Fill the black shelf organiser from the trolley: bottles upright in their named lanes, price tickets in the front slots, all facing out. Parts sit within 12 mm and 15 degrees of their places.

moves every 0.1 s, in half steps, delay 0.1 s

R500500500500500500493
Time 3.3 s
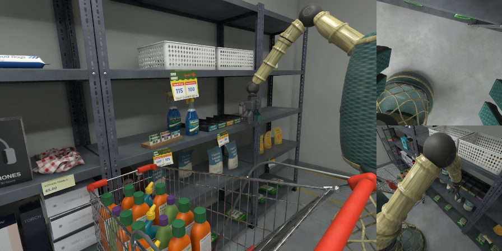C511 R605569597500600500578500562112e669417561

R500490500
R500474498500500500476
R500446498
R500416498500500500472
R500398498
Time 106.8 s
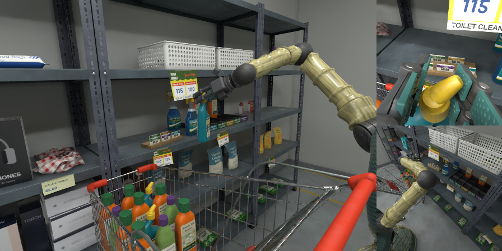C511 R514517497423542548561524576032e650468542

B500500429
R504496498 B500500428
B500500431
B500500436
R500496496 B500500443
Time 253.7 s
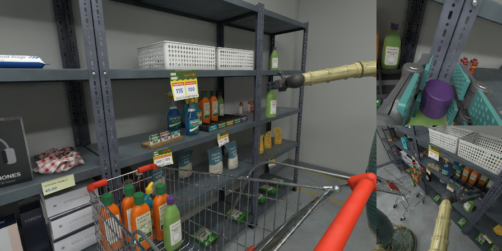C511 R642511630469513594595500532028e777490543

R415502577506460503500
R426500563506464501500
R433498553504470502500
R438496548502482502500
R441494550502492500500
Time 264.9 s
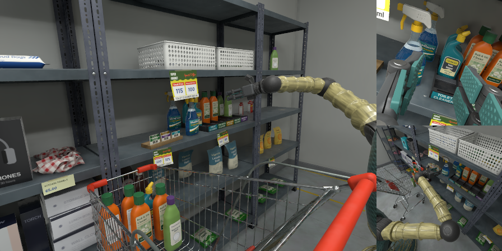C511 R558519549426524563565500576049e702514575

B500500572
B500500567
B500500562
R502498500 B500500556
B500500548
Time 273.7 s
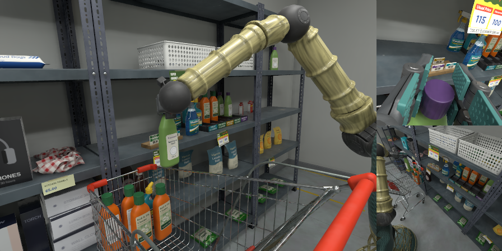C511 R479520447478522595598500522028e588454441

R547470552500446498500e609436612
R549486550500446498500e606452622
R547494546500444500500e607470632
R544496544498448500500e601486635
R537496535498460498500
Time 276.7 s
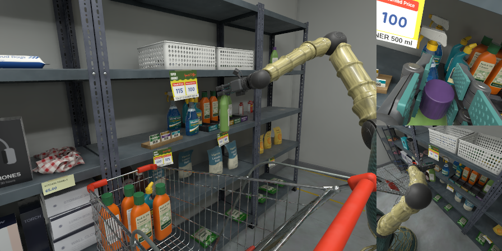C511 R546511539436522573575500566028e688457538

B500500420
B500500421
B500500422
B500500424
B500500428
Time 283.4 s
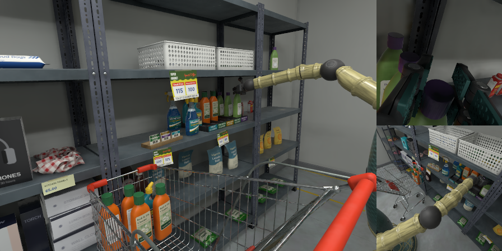C511 R598520683480521596598500520028e698490549

R498506500
R500506498
R500506498
R500508498
R500508498
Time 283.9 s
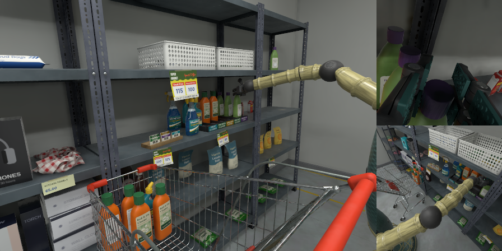C511 R597523684481522596598500520028e697491549

R500504498
hold
hold
R500500498500500500521
hold
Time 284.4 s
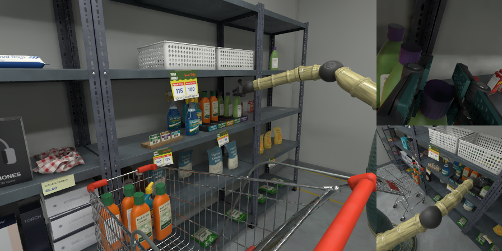C511 R597524684481522596598500520028e697492549

hold
hold
R501500494
R504498478
R510496459
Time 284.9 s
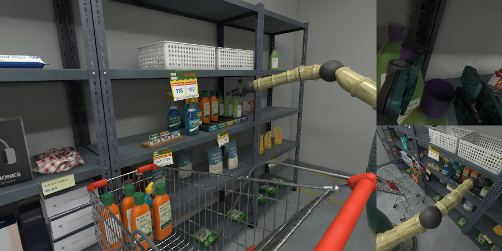C511 R598524682481522596598500520049e698491549

R516494438
R529494427e557452482
R547496425e575452483
R562498430e581456482
R558500434e574462481
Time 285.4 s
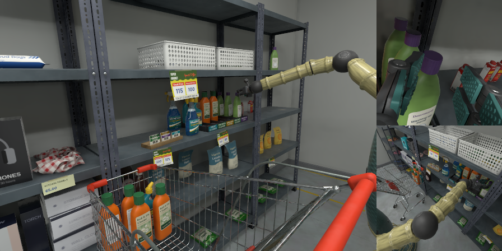C511 R605523667480522596598500520049e711480545

R552500437e566466480
R550500439498502498500e562470480
R558496438498508500500
R568490431498520500500
R579484424498532498500
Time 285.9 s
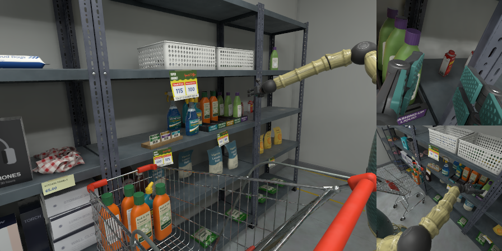C511 R623523647484522596599501516049e730471539

R584480417498540498500
R586482413498540500500e520458456
R586488411498530500500e540464460
R584494412498518500500e556468458
R584494410498512498500e566472457
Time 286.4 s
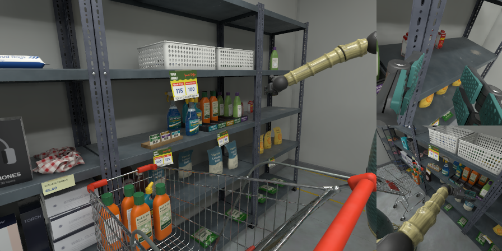C511 R646519624512523596599501487049e739459528

R580496410498508498500e572478457
R576498414498506500500e572484459
R567500427498506500500e563488464
R547500449e542492474
R525500471e523496486
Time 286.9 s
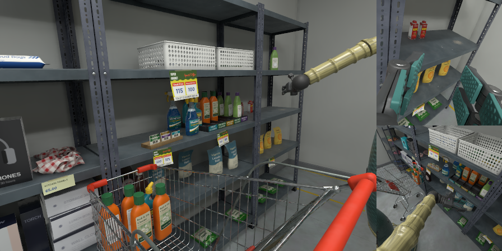C511 R666519601517524596598501483049e759454516

R509500489e507498493
R504500498e498500498
R502500500500502500500e498500500
hold
R498500498 B500500501
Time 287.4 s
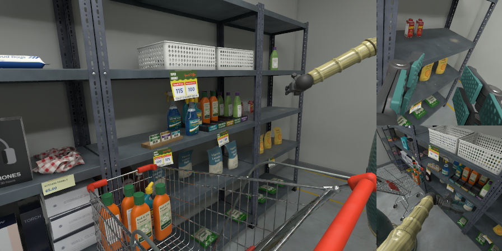C511 R669519599518524595598500481049e762453514

B500500506
B500500514
B500500523
R496500498 B500500531
R494500499 B500500539
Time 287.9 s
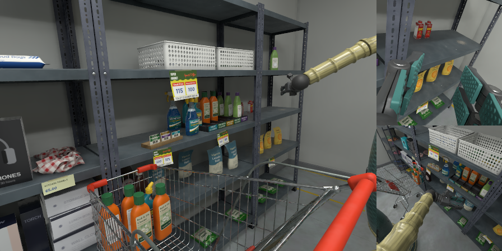C511 R658519597513524596599500486049e757453517

B500500546
B500500553
R498498498 B500500559
B500500564
B500500569
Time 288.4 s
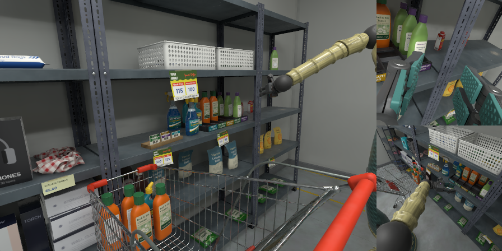C511 R618519586494524597600500506049e733453526

B500500574
R498500498 B500500577
B500500579
B500500580
B500500581
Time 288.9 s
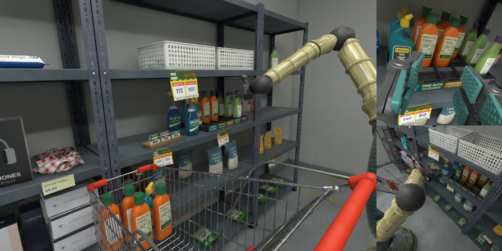C511 R565519555466524591594500535049e693453532

B500500581
B500500579
B500500576
B500500574
B500500570
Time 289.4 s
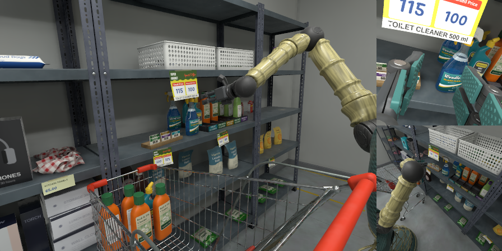C511 R526519514443524578581500559049e651453525

B500500566
R502498500 B500500560
B500500554
B500500547
R500500502 B500500540
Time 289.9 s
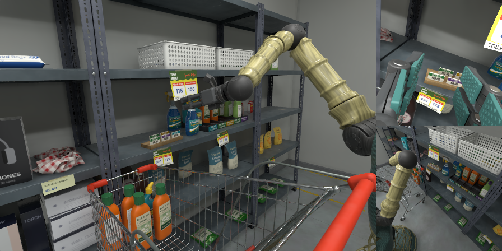C511 R501519466424524561562500578049e621453510

B500500532
B500500524
R502498502 B500500516
R502498504 B500500508
R502500502
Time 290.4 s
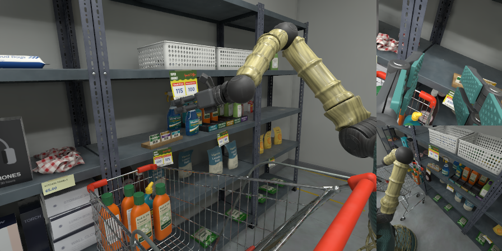C511 R494519447419524553554500584049e608453502

hold
hold
R490514501500506500500
R476534504500514498500
R457562508498526496500
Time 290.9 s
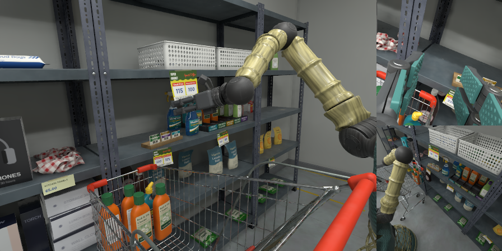C511 R494520447419524554556500583049e607453500

R441584512498536496500e400528423
R435600512498540496500e386546419
R437608512496540496500e388560422
R447614509496534498500e397568430
R458618504498528498500e408572441
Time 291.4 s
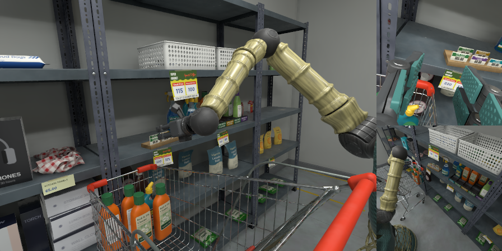C511 R477547451445530578582500558049e581463481

R474622499498520498500e419572454
R487624491498510500500e432570462
R499624490500504500500e441568470
R505624489e447568471
R505616489e455564474
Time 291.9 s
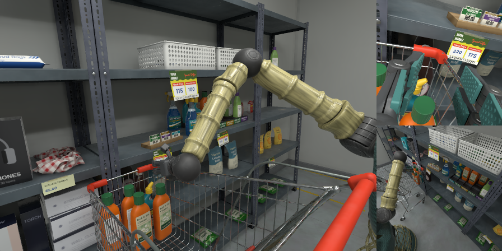C511 R472578450456531585589500546049e559483468

R507600489e462558478
R506572495e473544487
R504548498e483530492
R502522498
R502504498
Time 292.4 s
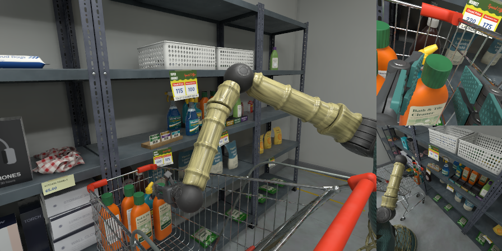C511 R473603448456531584589500546049e550497462

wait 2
R500500500
hold
R500500498
R500502496
hold
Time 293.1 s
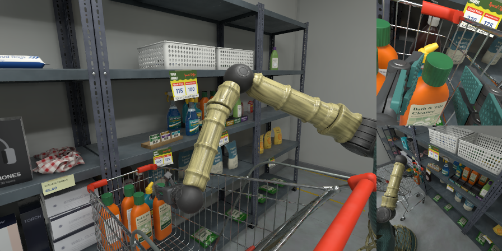C511 R473603448456531584589500546049e549497462

hold
R500498500
hold
R496500504502500502500
R491504515506500503500
R486510525511500505500
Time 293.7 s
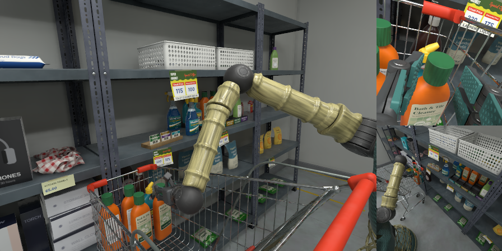C511 R472604448456531584589500546049e549498462

R480514538513500507500
R476512543515500509500e488524497
R480508540513500507500
R483504534509498505500
R487502527506498503500
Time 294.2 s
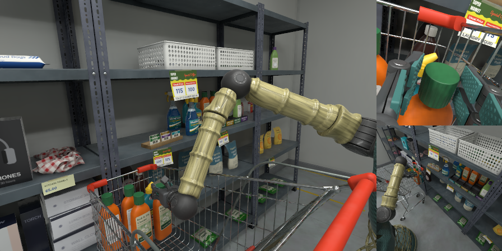C511 R467607458455518587589500546049e546503460

R492502517504500502500
R497500508
hold
hold
R500500498500500500460
